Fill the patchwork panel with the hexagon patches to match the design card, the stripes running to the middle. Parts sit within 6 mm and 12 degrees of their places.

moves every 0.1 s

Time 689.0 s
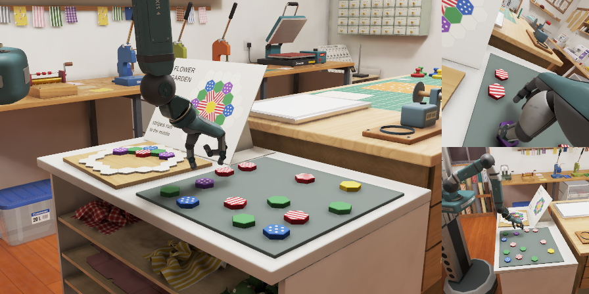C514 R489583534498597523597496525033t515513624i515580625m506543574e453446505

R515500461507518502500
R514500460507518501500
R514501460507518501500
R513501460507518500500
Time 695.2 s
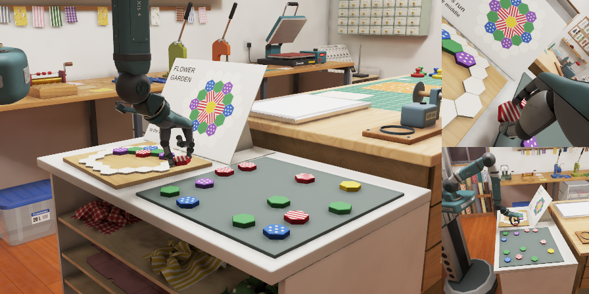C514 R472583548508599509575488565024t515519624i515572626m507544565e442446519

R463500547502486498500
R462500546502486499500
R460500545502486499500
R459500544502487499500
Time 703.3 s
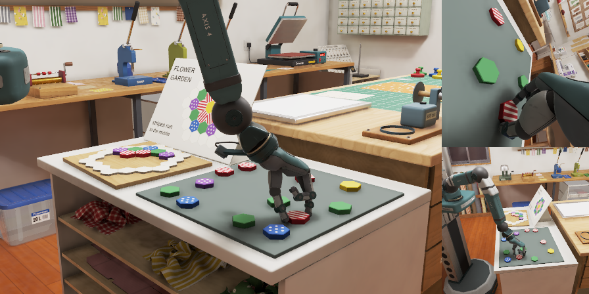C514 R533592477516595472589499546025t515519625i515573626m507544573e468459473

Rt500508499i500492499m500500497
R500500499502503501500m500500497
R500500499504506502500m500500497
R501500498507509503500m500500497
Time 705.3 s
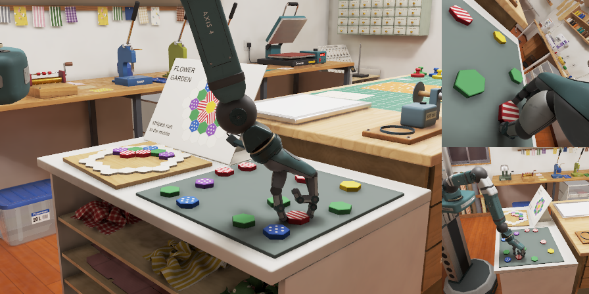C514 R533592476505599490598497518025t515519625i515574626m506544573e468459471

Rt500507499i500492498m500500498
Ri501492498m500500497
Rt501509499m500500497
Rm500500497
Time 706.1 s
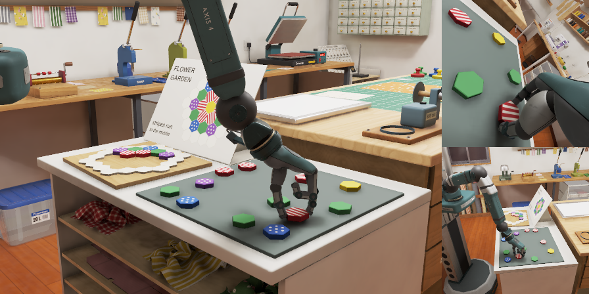C514 R533589476505599491598497518024t515519625i515572626m506544568e468457471

R496480509500498499500i501492499m500500497
R491485519500496499500
R486492532500494499500
R481497542501492499500
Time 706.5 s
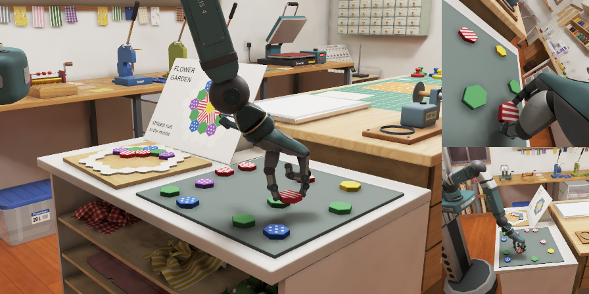C514 R529583484507599491597495523024t515519625i515572626m506544565e465450475

R477499549501490499500
R474500551500489499500
R472501552501488498500
R470500552501488498500
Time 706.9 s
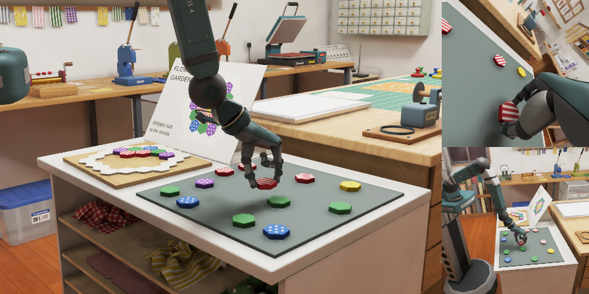C514 R519583504510599493592493538024t515519625i515572626m506544565e462448487

R469500551501488499500
R469500550501488499500
R468500550502488498500
R466500549502488498500
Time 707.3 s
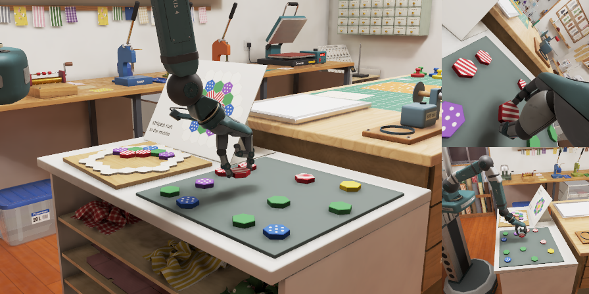C514 R507583522513599495585491551024t515519625i515572626m506544565e457447499

R464500549501488499500
R463500548501487499500
R463500547502487499500
R462501546502488499500
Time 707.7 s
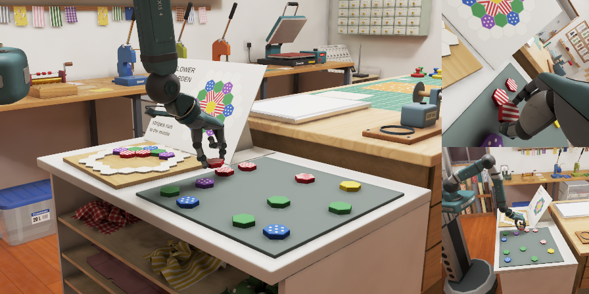C514 R491583544517599500573488567024t515519625i515572626m506544565e449447511

R461500545502488499500
R460500544502487499500
R459500544502487499500
R458500543502487499500
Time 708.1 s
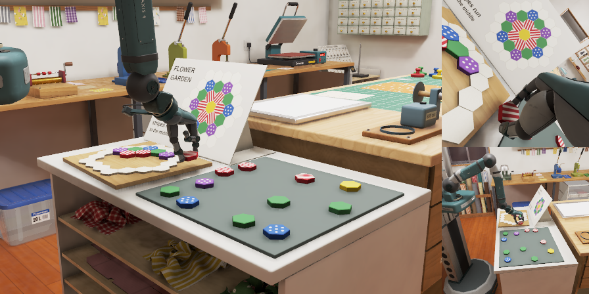C514 R474583561518598506559485579024t515519625i515572626m506544565e440448522

R458500542502487499500
R457500541502487499500
R459500537502488499500
R463501531502490500500
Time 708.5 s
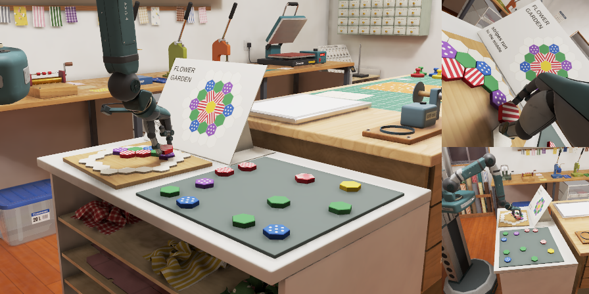C514 R457583578518598511543482588024t515519625i515572626m506544565e430449532

R471504523501493500500
R481507515501495500500
R490506508
R495504504
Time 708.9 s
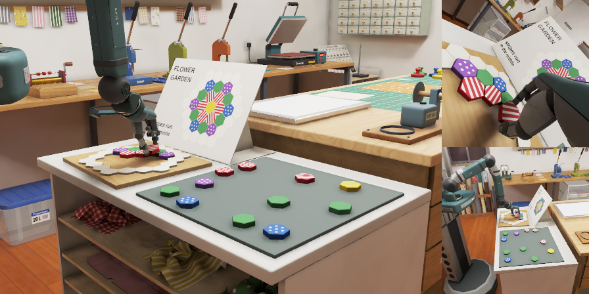C514 R448585584517598514536481591024t515519625i515572626m506544565e425452536

hold
hold
hold
R500501500500501502500
R500503500499502503500
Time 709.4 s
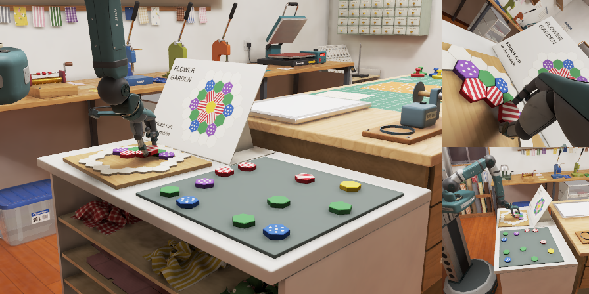C514 R448585585516598514537481591024t515519625i515572626m506544565e425452536

R501506500499502503500t501508499m500501499
R501508501
R501507501500500500500
R501505502
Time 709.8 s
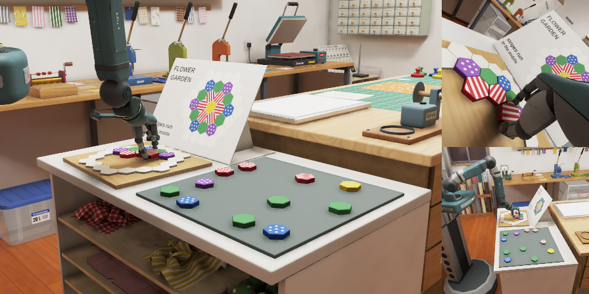C514 R448588585514598513539483590025t515518625i515572626m506545564e425455537

hold
hold
hold
Rt500504499i500496499
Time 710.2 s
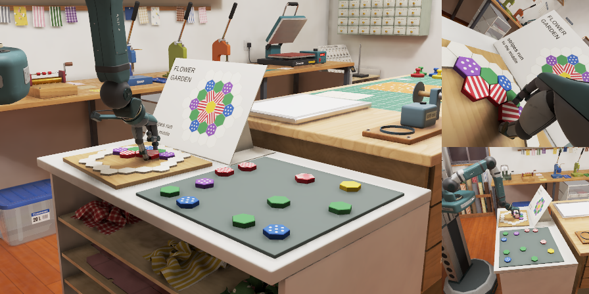C514 R448589586514598513539483591025t515518625i515572626m506545564e425455537

Rt500499500i500499500
Rt500498500i500502500
Rt500496500i500504500
Rt500494500i500509500m500499503
Rt500496500m500499506
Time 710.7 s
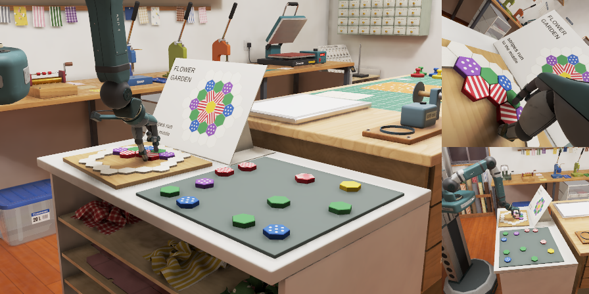C514 R448589586514598513539483591031t515514625i515577626m506544565e425455537

Rt500499500i500504500m500499507
Rt500501500m500500506
Ri500499500m500500504
R500499500t500501500
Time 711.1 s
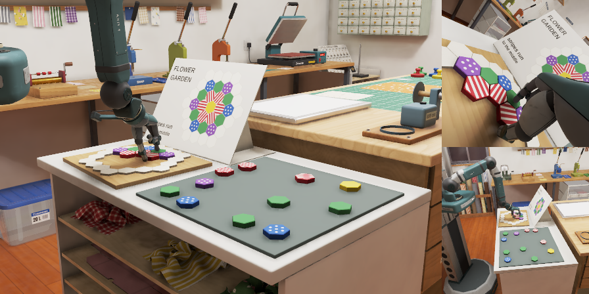C514 R448589586514598513539483591034t515513625i515581626m506543573e425455537

R500495500
R500489500m500500501
R502485497500501500500
R505486493500502500500
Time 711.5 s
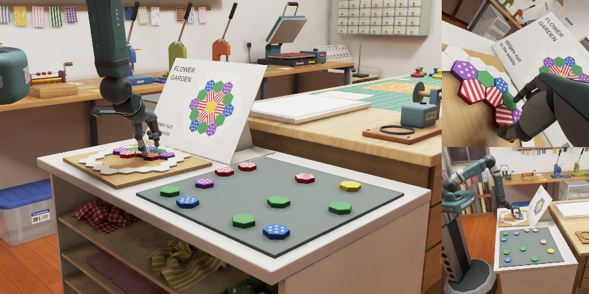C514 R449585585514598513539482590033t515513625i515580626m506543574e425452536

R512491485499504501500
R520496475499507501500
R527499465499510501500
R532500458500512502500
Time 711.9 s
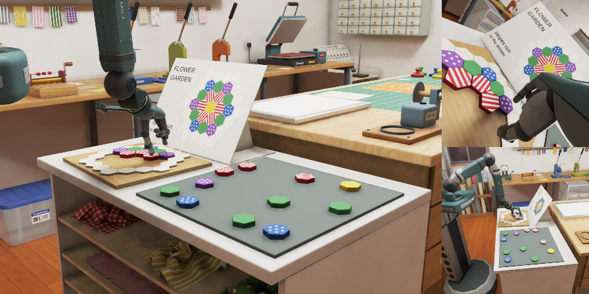C514 R456583576514598511548484586033t515513625i515580626m506543574e430448531

R534500454499514502500
R534500452499514502500
R533500450499514502500
R531500449499514502500
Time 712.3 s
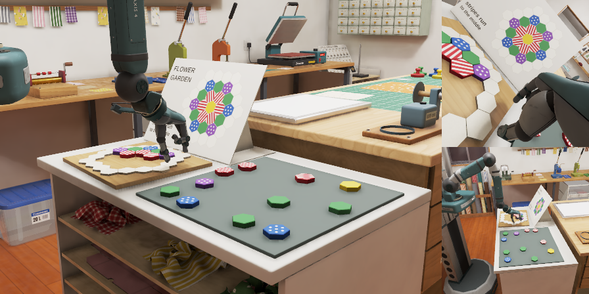C514 R470583557513599507565486575033t515513625i515580626m506543574e440447522

R530500449499515502500
R530500448500515502500
R529500447500515502500
R528500446500515502500
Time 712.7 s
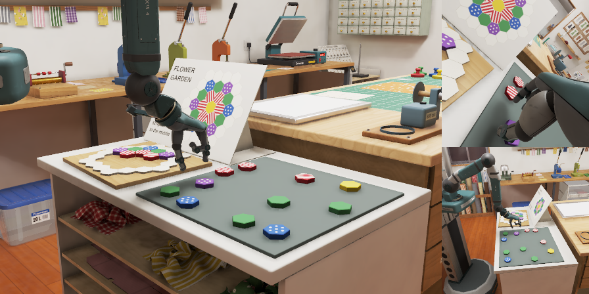C514 R481583539511599505578489561033t515513625i515580626m506543574e450446510

R526500445500516502500
R525500445500516502500
R524500444500516502500
R523500443500516502500
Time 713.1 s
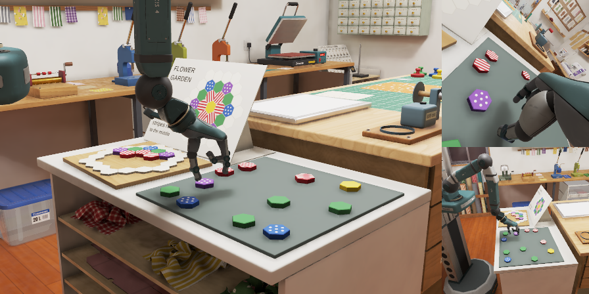C514 R491583517508600503591491542033t515513625i515580626m506543574e457445495

R522500443500516502500
R521500443500516502500
R519500443500515502500
R518500444500515502500
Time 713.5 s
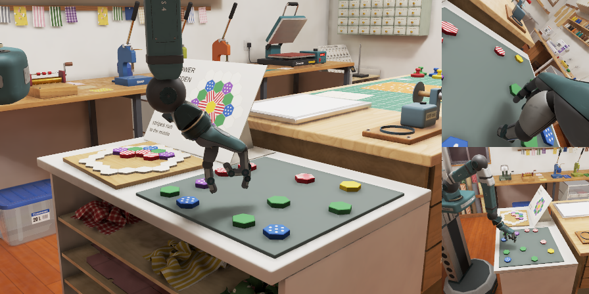C514 R501583491505600502598494517033t515513625i515580626m506543574e461444480

R515504450501513502500
R511508459500511501500
R507513471500507500500
R504517484500504500500
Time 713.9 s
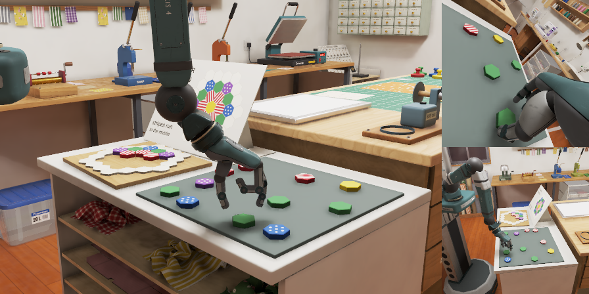C514 R507586475504600502600496501033t515513625i515580626m506543574e464447470

R501517493
R501513497
R500508498
hold
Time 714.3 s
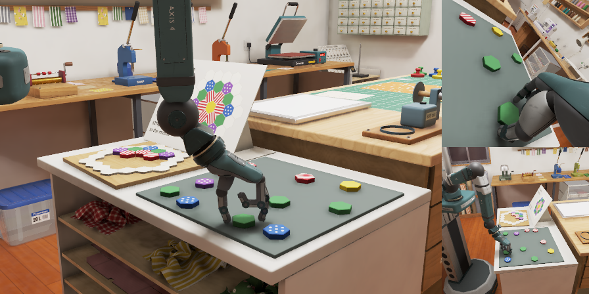C514 R507591473503600502600497499033t515513625i515580626m506543574e466453468

hold
hold
Rt500505500i500495500
hold
Rt500505500i500494500
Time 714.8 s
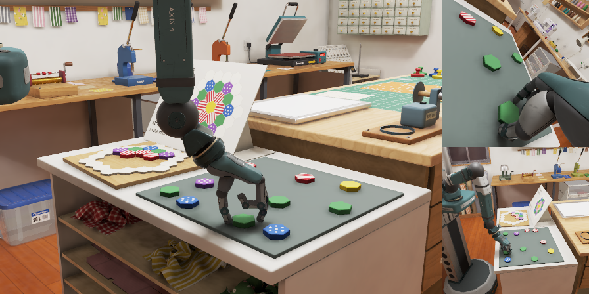C514 R507592473504600502600496499028t515517625i515576626m506543574e466453468

Rt500504500i500494500
Rt500504500i500493500
Rt500502499i500497499
Rt500506499i501494499m500500498
Rt500507499i501493499m500500497
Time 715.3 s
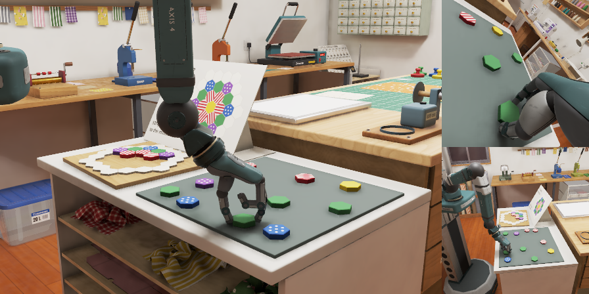C514 R507592473504600502600496499024t515518624i515573626m506543573e466453468

R500498500t500508499i501493499m500500497
R500494500m500500497
R500487501m500500497
R499481503500499500500m500500497
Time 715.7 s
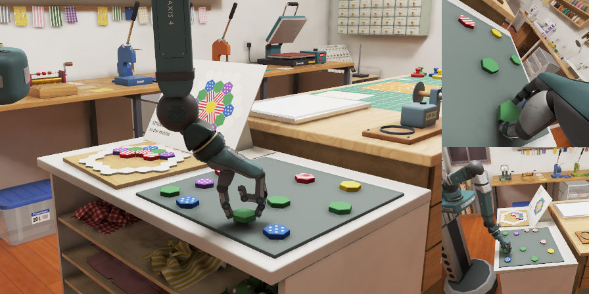C514 R507588473504600502600496499024t515519624i515572626m506543569e465450468

R496480510500498500500
R493485521500495499500m500500497
R488492533500492499500
R483497543501490499500
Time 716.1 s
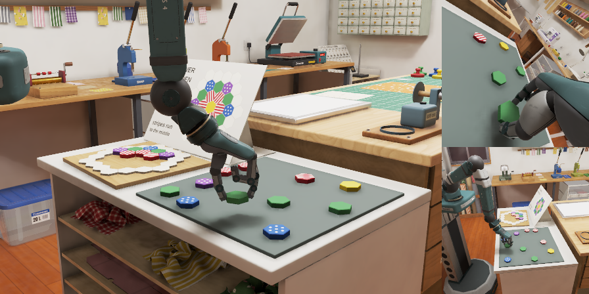C514 R504583481505600502600495506024t515519624i515572626m506543566e462444473

R479500550501488499500t501508499m500501498
R477500553501487498500
R475500554501487498500
R473500554502487499500
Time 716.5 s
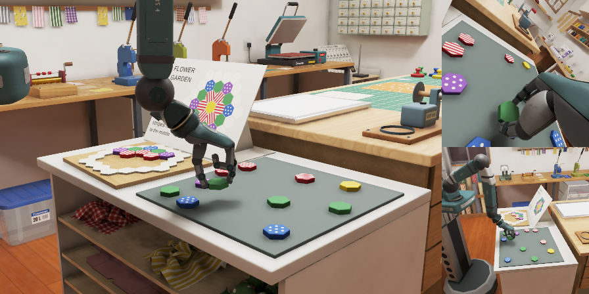C514 R493582504506600505596492527024t515519624i515572626m506544564e459444487

R472501553502486499500
R471501552502486499500
R470500552502486499500
R469499552502486499500
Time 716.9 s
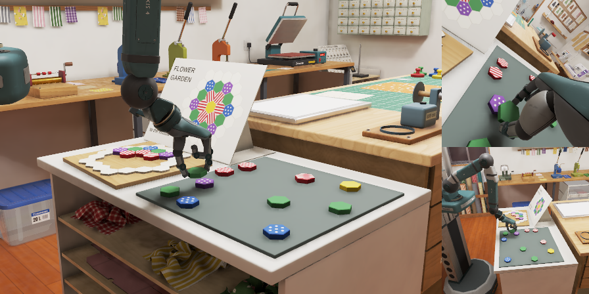C514 R482583523507599508590490543024t515519624i515572626m506544564e454445502

R467500551502485499500
R466500550502485499500
R465500549502486499500
R464500548503486499500
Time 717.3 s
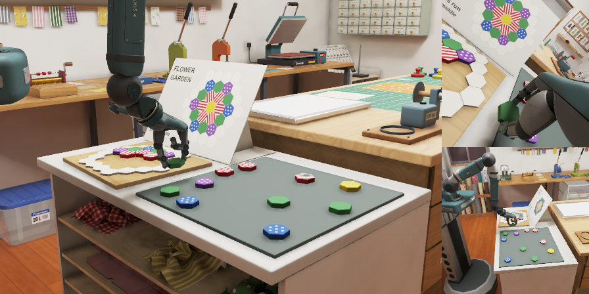C514 R467583545507599512577488563024t515519624i515572626m506544564e445446516

R463500547503486499500
R462500547502486499500
R461500546502486500500
R460500544502486500500
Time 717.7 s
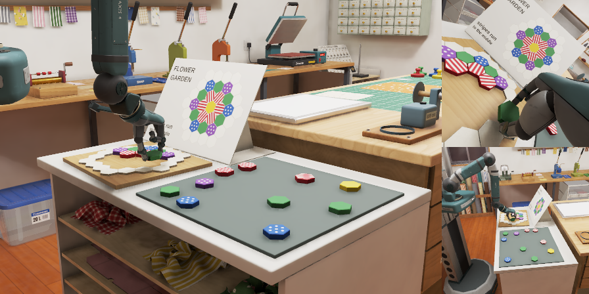C514 R451583564505599516563485577024t515519624i515572626m506544564e433447528

R459500543502487500500
R457500542503487500500
R456499540503487500500
R456499538502488500500
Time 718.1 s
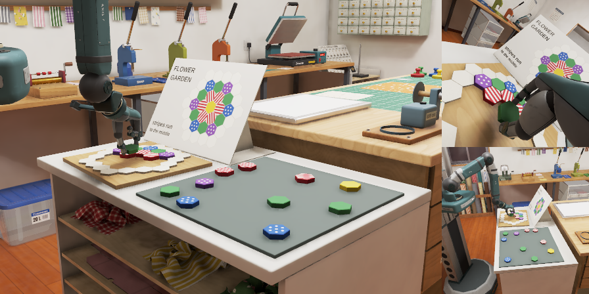C514 R433583580502598519547482586024t515519624i515572626m506544564e420448536

R461501533502489500500
R467503526501491500500
R477505517501494500500
R487506509
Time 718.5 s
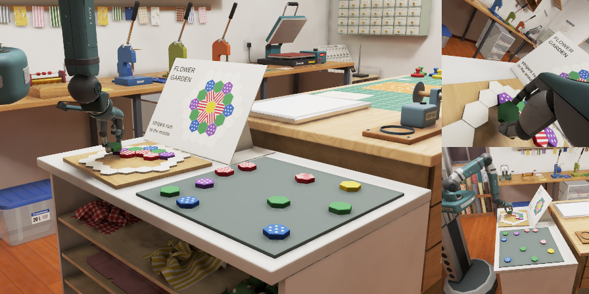C514 R421584590500598521537481591024t515519624i515572626m506544564e411450541

R494505504
hold
R499500500500500500500
R499500500
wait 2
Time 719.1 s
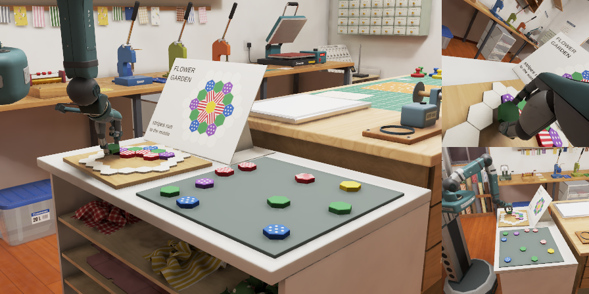C514 R420585590500598521537481591024t515519624i515572626m506544564e410452542

hold
R500501499500501501500
R500503499t502507499
R500507500
R500508501
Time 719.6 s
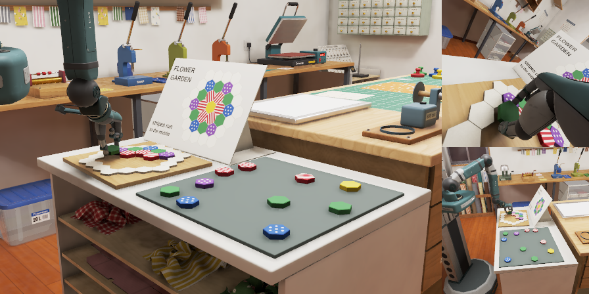C514 R420586590499598521537481591024t516519624i515572626m506544564e411453542

R500507501
R500505501
hold
hold
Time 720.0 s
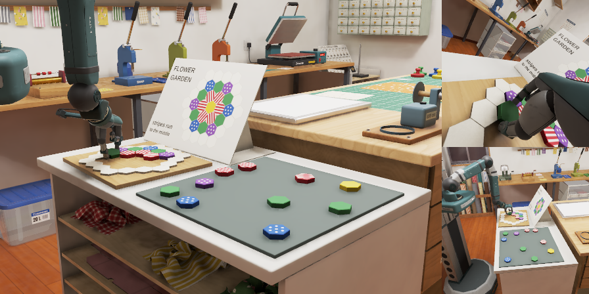C514 R420589590499598521537481591024t517519624i515572626m506544564e411455543

R500500500
hold
hold
hold
